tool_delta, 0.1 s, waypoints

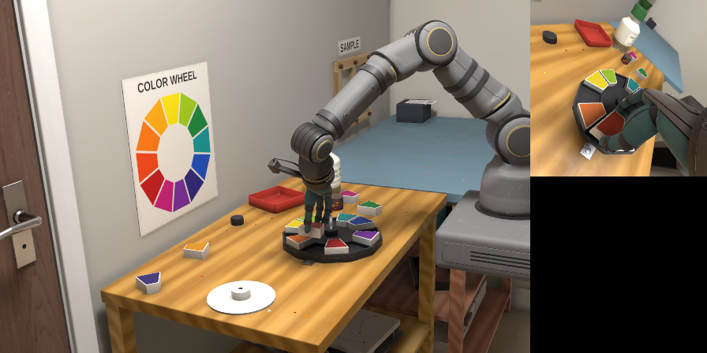R 76 481 1230, -19 98 -6, 48 15 86, 43, tips 13 9 105, 18 64 106, 4 65 105. Base. Camera 552, -2 29 96, 100 6 0

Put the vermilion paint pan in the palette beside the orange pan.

R496499513500500502486t501520497i500487498m500492499 B501500500
